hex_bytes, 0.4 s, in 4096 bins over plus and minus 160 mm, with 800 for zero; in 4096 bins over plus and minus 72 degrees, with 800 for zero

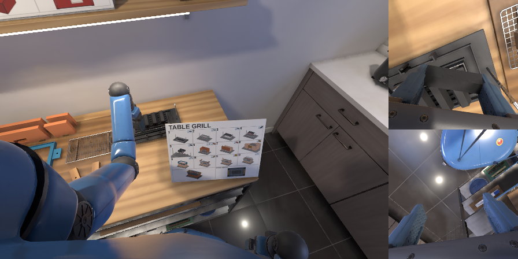R 242 749 16, 0 100 0, -97 0 23, 94. L -302 693 531, 0 100 -1, -96 0 28, 80. Base. Camera 1679, 0 81 59, 100 0 0

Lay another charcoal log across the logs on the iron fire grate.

8008008008008008000003A37107A87FF7FC524370800800800
